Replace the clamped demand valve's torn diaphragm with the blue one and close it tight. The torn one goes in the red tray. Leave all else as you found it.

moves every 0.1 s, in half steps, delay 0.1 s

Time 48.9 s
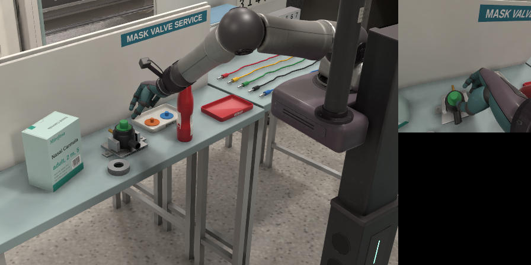C530 R455690616445583487477500597022t515521625i515572626m506543574r490540567l479539560e526596534

R470536494
R478534494
R486526495
R492520497
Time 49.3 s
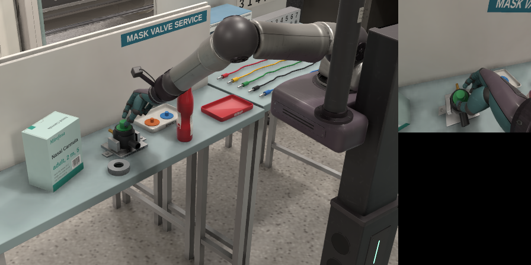C530 R450696615445583487477500597022t515521625i515572626m506543574r490540567l479539560e523601535

hold
R500506500
hold
hold
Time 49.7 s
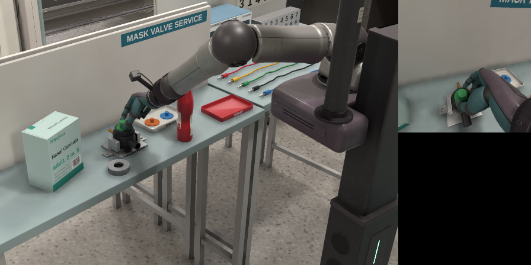C530 R450697615445583487477500597022t515521625i515572626m506543574r490540567l479539560e523603535

hold
Rt500507500i500494500
hold
Rt500507499i500493499
Rt500506499i500493499
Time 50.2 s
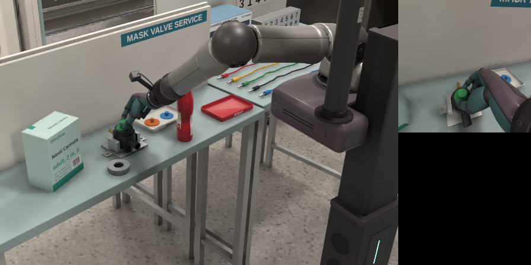C530 R450697615445583487477500597014t515526625i516567626m506543574r490540567l479539560e523603535

Rt500503500i500494500
Rt500503499i500496499r500500499
Rt501510497i501491497m500500497r500500497l500500498
Rt501517495i502486495l501500497
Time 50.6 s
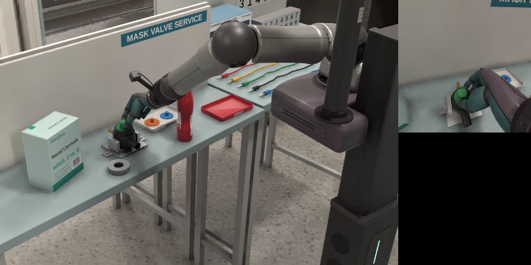C530 R450697615445583487477500597012t515527625i515564626m506543574r490540566l479539560e523603535

Rt501518495i502485495m500500497r500500497
Ri502484495m500500497r500500497l501501497
Ri503484495m500500497r500500497
Rm500500497r500500497l501500498
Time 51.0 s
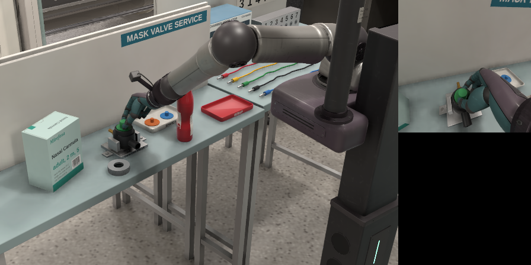C530 R450697615445583487477500597010t515529624i515564625m506544570r490540562l479540556e523603535

Rm500500497r500500497l500500498
hold
R502496500t502517495m500500497r500501497l500500498
R502494500
R504488500m500500497l500501498
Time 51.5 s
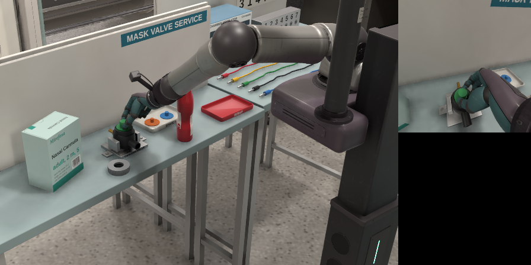C530 R450697615445583487477500597010t515529624i516564625m507544566r490541558l479540553e523603535

R504476500
R502462500m500501498r499501499e506466504
R500452496
R497454486500498500500m500501499r500501499l500501499
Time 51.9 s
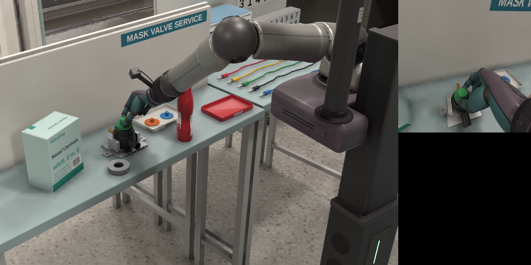C530 R450693615445583487477500597010t515529624i516564625m507544563r490542557l478541552e524598536

R489468455500494500500
R478486422500490500500
R468504395500488502500
R463516381500486502500
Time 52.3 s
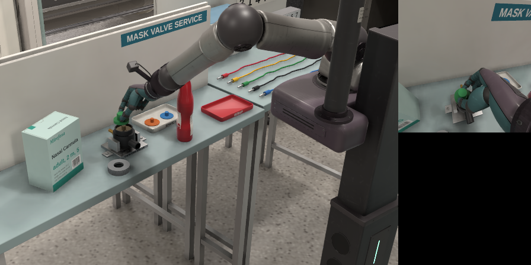C530 R447689607446583485473500596011t515529624i516564625m507545563r490542556l478542551e527593533

R463532379500484502500
R463544381500484502500
R467556385500484500500
R467564389498484500500
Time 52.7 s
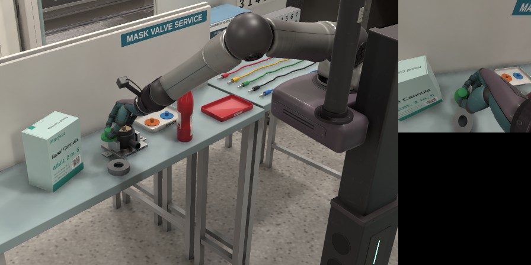C530 R440694587447582480465500594010t515529624i516564625m507545563r490542556l478542551e531599525

R472568401498486500500
R476568418500488502500t503517495r499501500
R484564443500490502500
R491556465
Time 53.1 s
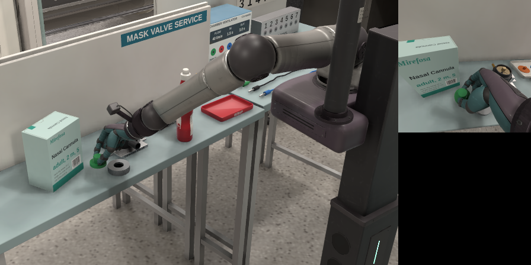C530 R435706570448582476458500591011t515529624i516564625m507545563r490543556l478542551e533610521

R497542484
R500530494
R502516500
Rt502513496i501488496
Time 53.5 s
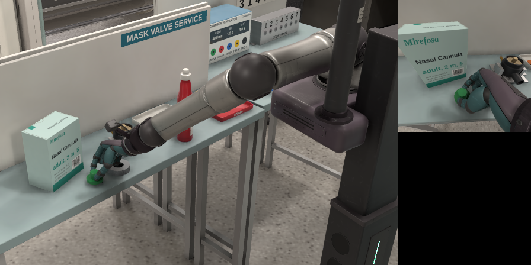C530 R434713567448582475456500590011t516529624i516564625m507545563r490543556l478542551e533616520

Rt500504499i500496499
Rt500499500i500501500
Rt500497500i501503500
Rt500495500i501505500
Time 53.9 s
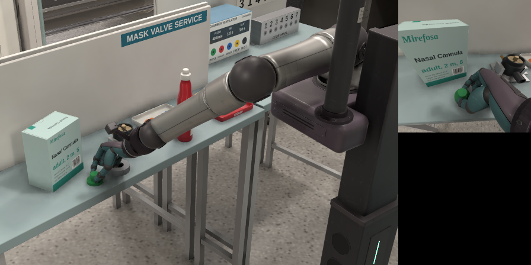C530 R434713567448582475456500590013t516527624i516566625m507545563r490543556l478542551e533617520

Rt500494500i500506500m500499505r500498503l500499504
Rm500499506r501497504l500499503
Rt500498500i499502500m500500506r500498507l501498505
Rm500500506l500500503
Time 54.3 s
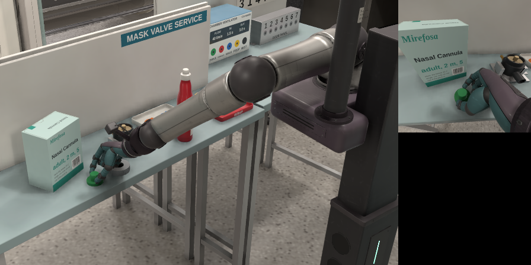C530 R434713567448582475456500590021t515522624i516572625m507544567r490541559l478541554e533617520

Rm500500505r500499503l500501503
Rm500500504r500500502l500500502
Rr500500502
hold
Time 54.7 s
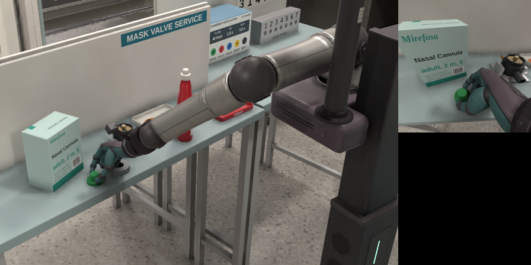C530 R434713567448582475456500590021t515521624i515572625m507544574r490540565l478540558e533617520

Rr500500502l501500501
Rr500500501
R502496500
R502492500l500499501
R502484500
R502470500
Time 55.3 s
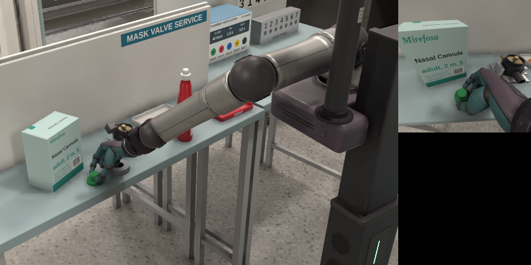C530 R434713567448582475456500590021t515521624i515572625m507544574r490540566l478539559e533616520

R505458508500502500500
R512448521
R527446544500506500500t500505500i500495500
R539442571500510500500
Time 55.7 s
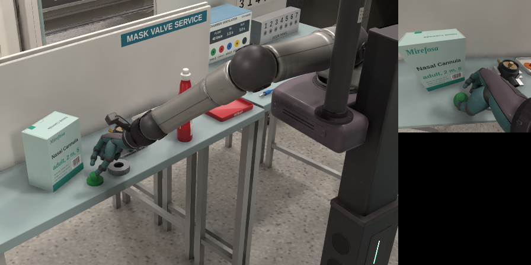C530 R436705570448582476457500590020t516522624i515571625m507544574r490540566l478539559e533608521

R549442592500512500500i500495500e495448518
R554444605500514498500t500504500i500496500e492450521
R557448611500514498500t500501500i500498500
R559456615500516498500t500507498i501493498m500500499r500500499l501500499
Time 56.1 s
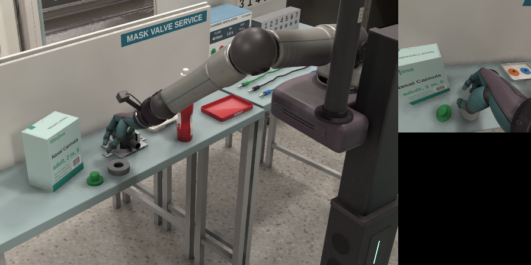C530 R444696587447582480464500593012t516527624i515565625m507544574r490540566l478539559e532600524

R561462615500516500500t500502499i500497499m500500501r500501500l501500500
R561468617500516500500t500507498i501492498m500500499r500501498l500500499
R558474609500514500500t500511497i501489497m500500497r500500497l500500497e477486538
R550478598500512500500t501513497i502487496r500500497l501500497e477490536
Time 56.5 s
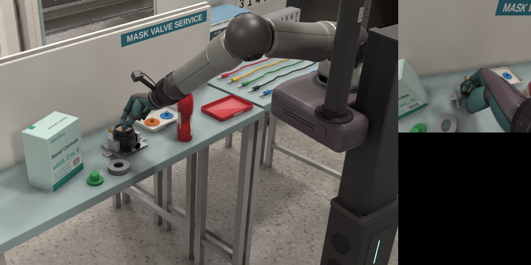C530 R454690606446582484473500596000t516535622i517556623m507544572r490541564l479539558e529595530

R540484575500510500500t500495502i499505502m499500502r500500502l500500502e482494531
R526488548t499490504i498512504m499500502r500500502l500500502e488496519
R516494527t499490503m500500502r500500502
R509496511m500500501r500500501l500500501
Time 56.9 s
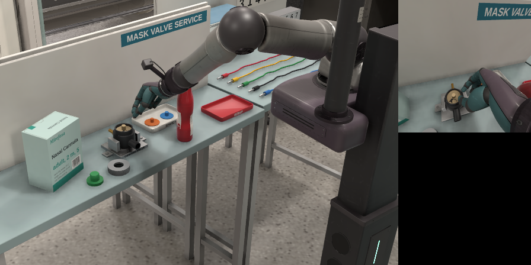C530 R458688616445582486477500597007t515531624i515562625m506544573r490540565l479539559e526594533

hold
hold
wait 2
R500500498
R496504498
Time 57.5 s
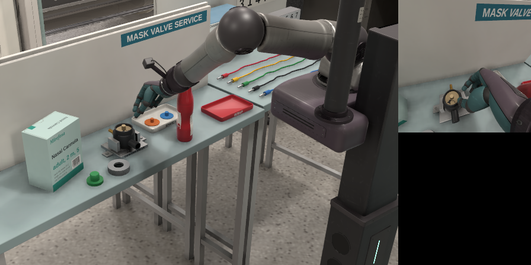C530 R459688617445582487477500597010t515529625i515564626m506544574r490540566l478539560e526594534

R486514497
R476524494
R468532494
R465536491
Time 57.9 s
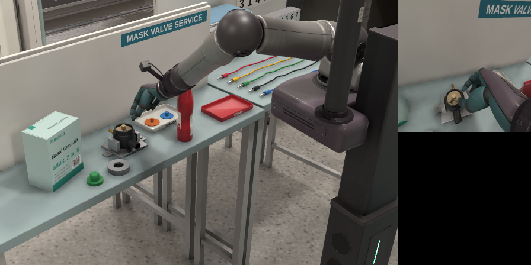C530 R455692616445582487477500597010t515529625i515564626m506544574r490540566l478539560e525597534

R471536492
R477534492
R486526495
R494518498
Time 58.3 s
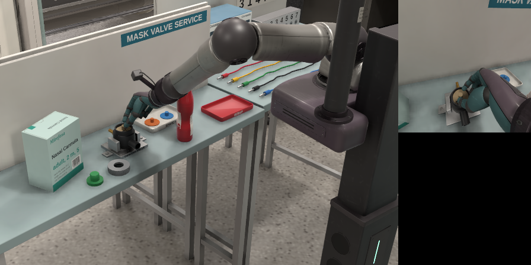C530 R450698615445582487477500597010t515529625i515564626m506544574r490540566l478539560e523602535

R498510500
R500506500
hold
hold
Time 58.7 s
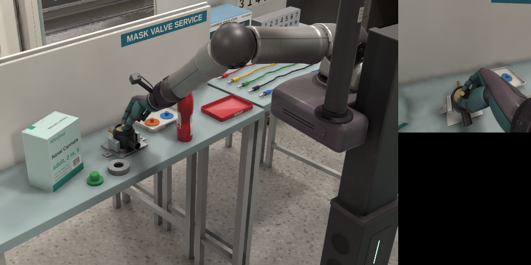C530 R450699615445582487477500597009t515529625i515564626m506544574r490540566l478539560e523604536

hold
Rt500506500i501494500
hold
Rt500506500i501493500
Rt500505500i500493500
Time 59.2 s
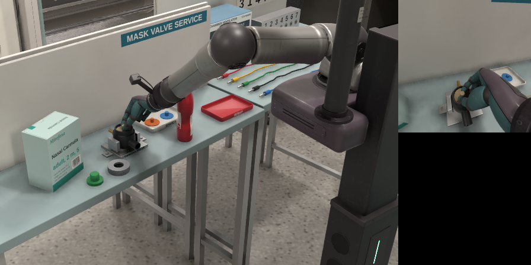C530 R450700615445582487477500597003t515534625i516559626m506544574r490540566l478539560e523604536

Rt500505498i500493498
Rt501511496i502488495m500500497r500500497l501500498
Rt502516493i503484492
Rt502516494m500500497r500500497l501501497
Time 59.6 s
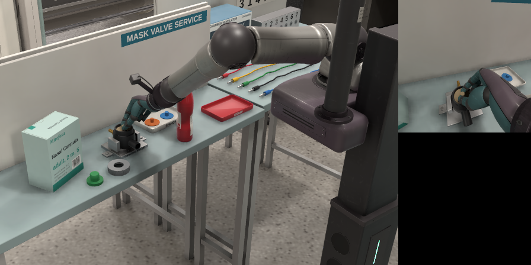C530 R450700615445582487477500597001t515535624i516557626m506544572r490540564l479539558e523604536

Rt502517495i503484494m500500497r500500497l501501497
Rm500500497r500500497
Rm500500497r500500497l500500498
Rm500500497r500500497l500500498
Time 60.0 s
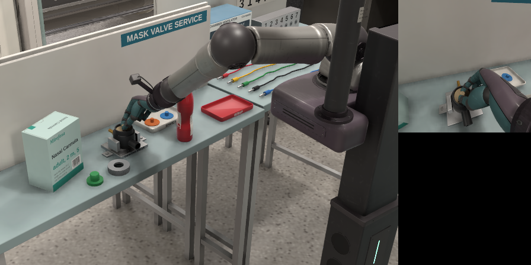C530 R450700615445582487477500597000t515536624i517557626m506544569r490540561l479540555e523604536

hold
Ri502483493m500500497r500501497l500501498
hold
R504494500m500500497l500501498
R504488500
R502476500m500501498r499501499l500501499
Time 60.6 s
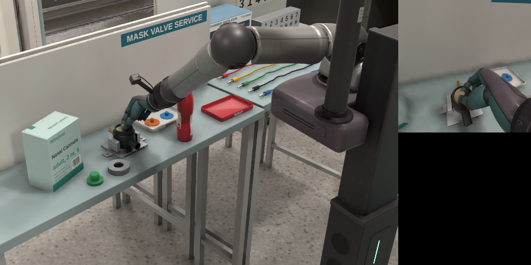C530 R450699615445582487477500597000t515536624i517557626m506544564r490541557l478541552e523603536

R502462500
R506446506e507448511
R511430517e509434519
R521414536e512414531
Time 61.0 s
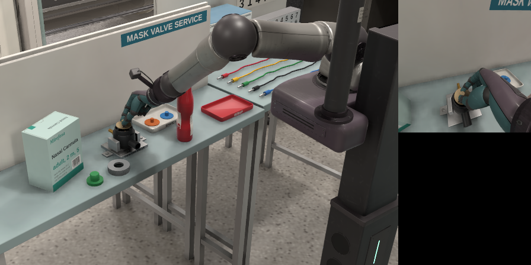C530 R450693615445582487477500597001t515536624i517557626m506545563r490542556l478542551e524596537

R528400552500502498500e514396549
R533390565e521384564
R535388569e528380572
R539392571500502500500e534386577
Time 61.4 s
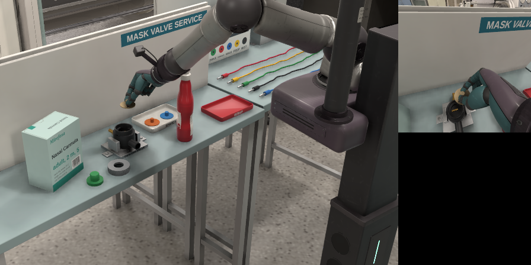C530 R454677624446583487478500597001t515536624i517557626m506545563r490542556l478542551e527578546

R544402574t504516494r500501499e538396577
R556426579500502500500
R572454582
R585482587500502498500e499486542
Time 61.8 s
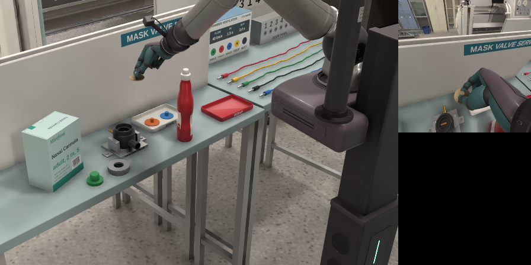C530 R461662636445583488479500598001t516536624i517557626m506545563r490543556l478542551e532563558

R593498590e483508537
R599510592502502500500e475520540
R601512592502502500500e472522552
R603514592e473522562
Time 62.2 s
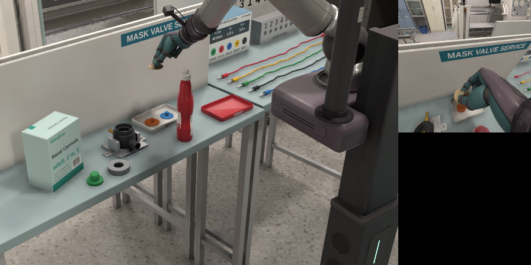C530 R476662651446583489480500598001t516536624i517557626m506545563r490543556l478542551e529565566

R603514592500502500500e472524572
R603514592500502500500e476526580
R601516590500504500500e477528586
R600526580e479534587
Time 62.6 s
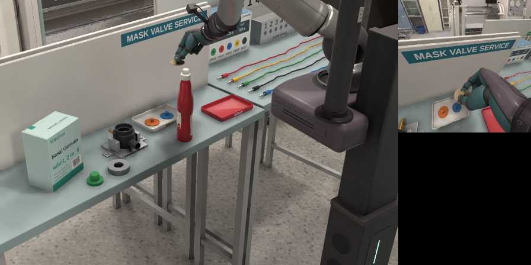C530 R493664667446584489481500598001t516536624i517557626m506545563r490543556l478542551e524569579

R597540568e477546586
R592562549500502498500e475562582
R590582533e472576576
R587596519e472590574
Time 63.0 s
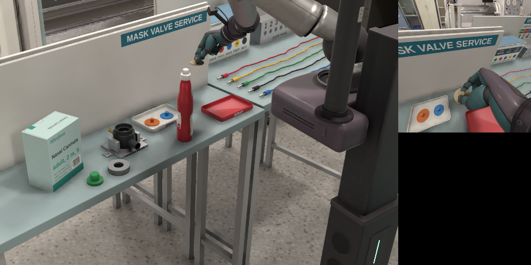C530 R508672678446584490482500598001t516536624i517557626m506545563r490543556l478542551e520578592

R585604511500502500500e474596572
R586606509e478602571
R582606508500504500500e488604571
R574596508e497596566
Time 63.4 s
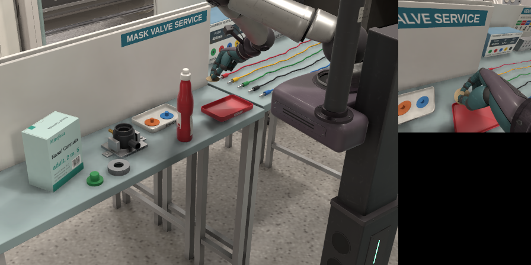C530 R522689680447584490483500599001t516536624i517557626m506545563r490543556l478542551e517595605

R564582505
R546556502
R530534500
R514514501
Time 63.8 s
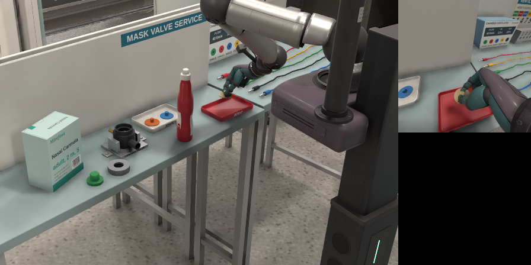C530 R531702681447584491484500599001t516536624i517557626m506545563r490543556l478542551e517606613

hold
hold
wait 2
R502502500
R502508500
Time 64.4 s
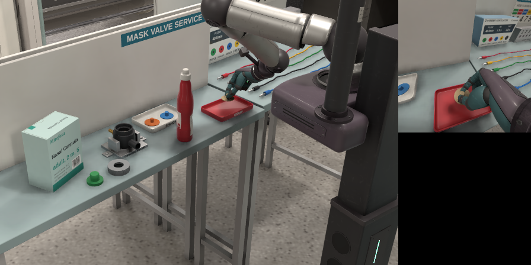C530 R532703681447584491484500599001t516536624i517557626m506545563r490543556l478542551e517606613

R504522498
R504534498e498534504
R504540498e498540504
R504542498e498538504
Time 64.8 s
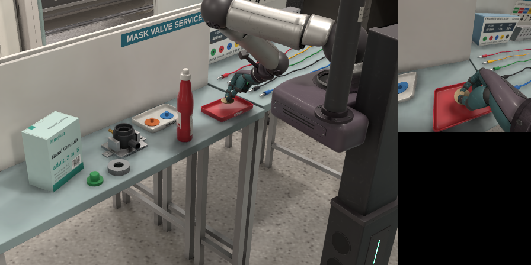C530 R533707681447584491484500599001t516536624i517557626m506545563r490543556l478542551e517611614

R502534500e501526508
R504524500e500520504
R502514500e500512502
Rt502512496i501487495e500508500
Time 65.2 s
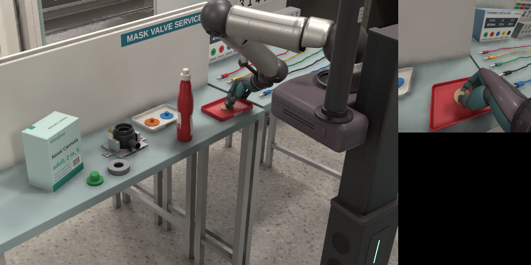C530 R533713681447584491484500599001t516536624i517557626m506545563r490543556l478542551e517615615

Rt501504499i500496499
R504496498t500499500i500501500
Rt500497500i501503500
Rt500495500i500505500
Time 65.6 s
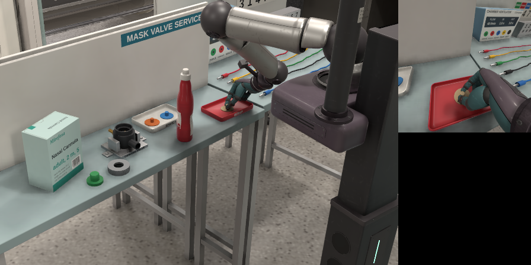C530 R533713681447584491484500599003t516534624i516559626m506545563r490543556l478542551e517615615

R502498500t500491500i499509500m500498504r500500503l501498503
Rt500494500i499507500m500499504r500499503l500499503
Rt500497500m500500506r500498507l501498505
Rm500500503r500499503l500499503
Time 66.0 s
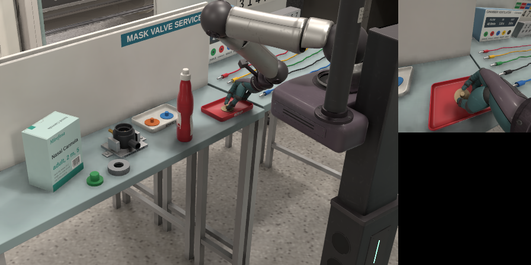C530 R533713681447584491484500599014t515526624i516567626m506544566r490542559l478541554e517615615

R502498500i499500500m500498505r500500502
R502494500m500498504r500500502l500500502
R502484500m500500505r500501503
R502472498m500500502r500500502
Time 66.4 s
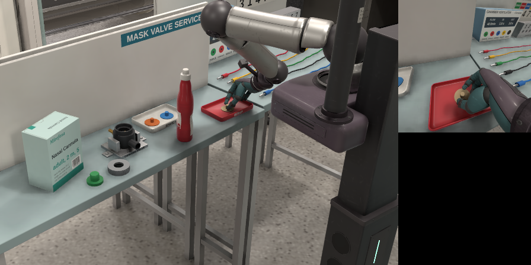C530 R532713681447584491484500599013t516526624i515568626m506542572r490541563l478540557e517614615

R498464498500498500500m500501502r500500502l501500502
R488460497500494500500
R466464493500486500500t499501500i500498500
R439474489500474502500r500499501e492482477
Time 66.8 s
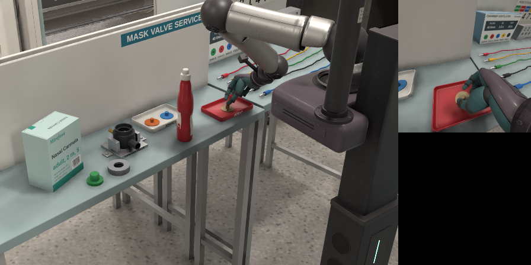C530 R531707681447584490482500598014t516526624i515568626m506543574r490541565l479539559e517609613

R413484487500464502500e490492475
R399492484500458502500t500501500e492500479
R391494483500456502500e492500479
R389494481500456502500e495504486
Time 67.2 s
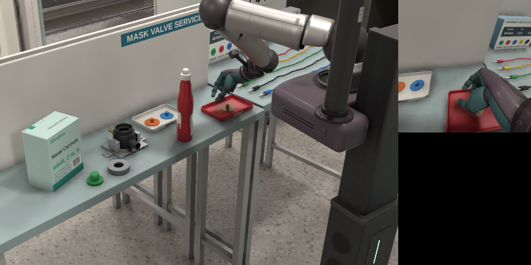C530 R517705678449584480463500593012t515528624i515566626m506543574r490540566l479539559e516608609

R389494481500456502500e493506483
R391494481500456502500e497506492
R399494482500458502500e498510498
R413494485500464502500e498510498
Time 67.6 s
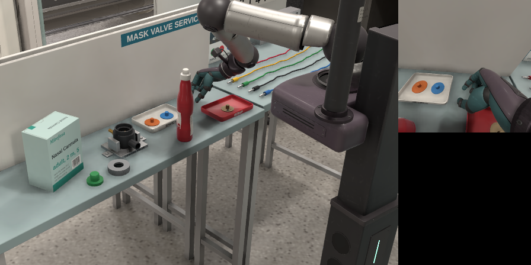C530 R498704675456583467440500580012t515528624i515566626m506543574r490540566l479539559e515609607

R435494489500474502500e498510498
R460496493500484502500
R480496496500490500500
R494498498500496500500
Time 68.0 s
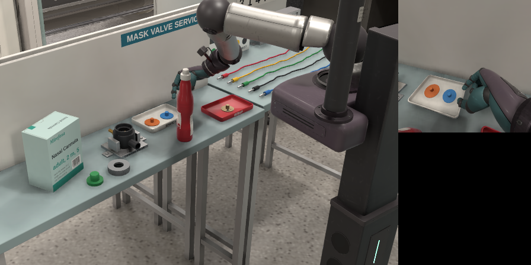C530 R487704673461583461429500571012t515528624i515566626m506543574r490540566l479539559e515610607

hold
hold
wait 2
R500500498
R496504494
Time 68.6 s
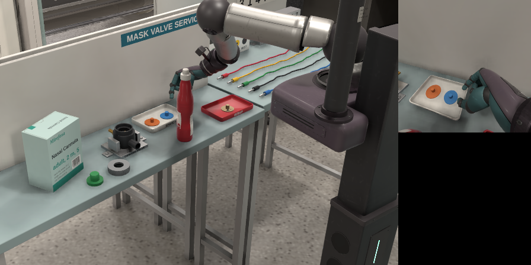C530 R487704673461583460428500570012t515528624i515566626m506543574r490540566l479539559e515610607

R489512487
R482518478
R476526472
R472532468
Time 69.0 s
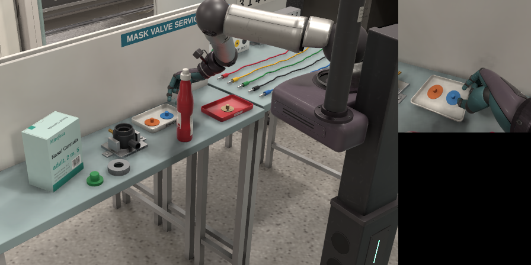C530 R484706670461583460428500570012t515528624i515566626m506543574r490540566l479539559e514611605

R476534472
R482530478e495522488
R491524485e497520492
R497518492e498520498
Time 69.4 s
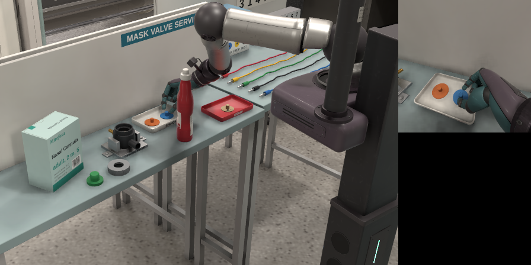C530 R480712666461583460428500570012t515528624i515566626m506543574r490540566l479539559e513614603

R498512496
hold
hold
hold
